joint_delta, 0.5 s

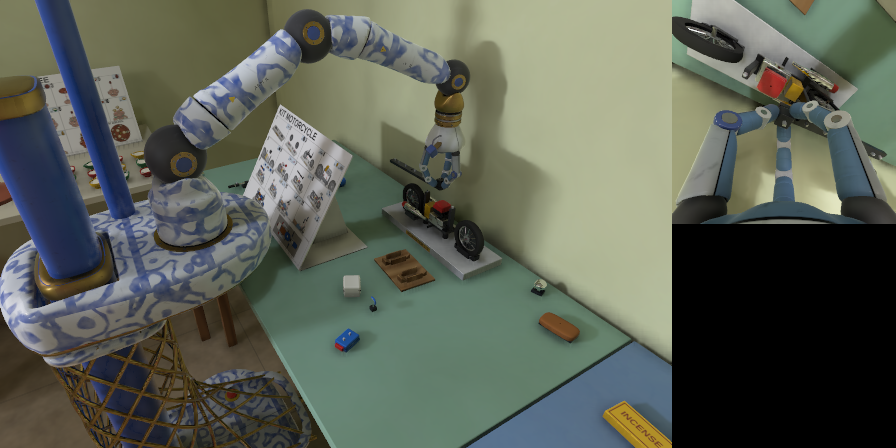R joints -3 53 -22 65 20 65 -109, 646 -91 156, 1 1 -100, 1 100 1, 15, tips 0 -15 145, 15 8 146, -14 7 146. Torso joints 573. Base. Camera -48 -833 674, 40 74 -54, 87 -49 -3

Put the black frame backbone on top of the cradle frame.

R584514506483492499438486t500513493i479490487m521490487 B500500500
